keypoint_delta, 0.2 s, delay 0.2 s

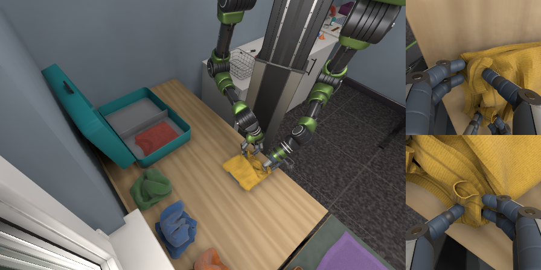R 276 903 633, -6 99 -15, -100 -5 3, 24, tips 0 -21 145, 12 20 146, -12 20 147. L 360 903 548, -16 99 -3, -88 -15 -44, 24, tips 0 21 145, 12 -20 147, -12 -20 147. Base. Camera 942, 3 77 64, 100 -3 0

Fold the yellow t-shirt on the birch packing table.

R520501516504500501495500501t500500501i500500501m500500500 L518500514496499499504500503t500501500i500499500m500499500 B500500500
